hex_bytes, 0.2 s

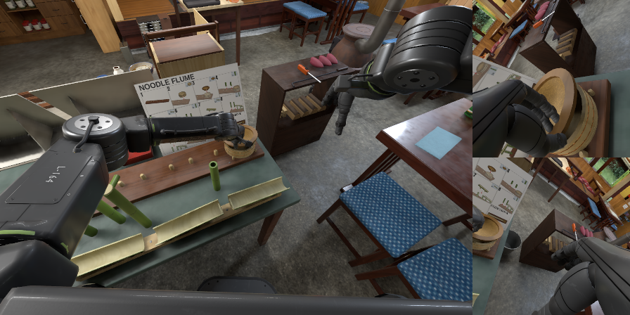R 219 279 333, 0 100 0, 3 0 100, 81, tips 13 -10 103, 18 89 104, 3 90 105, -11 90 102, -24 88 86. L 5 546 481, -4 100 3, -37 2 -93, 11, tips 13 -24 104, 18 -49 105, 3 -47 105, -10 -44 103, -23 -75 92. Base. Camera 630, 0 80 60, 100 0 0

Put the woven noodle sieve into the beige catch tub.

8008008008008008000008008008008008008008008008008008008008008008008007FE83F80A7E77FFFFF800800800800800800800800800800800800800800800800800800
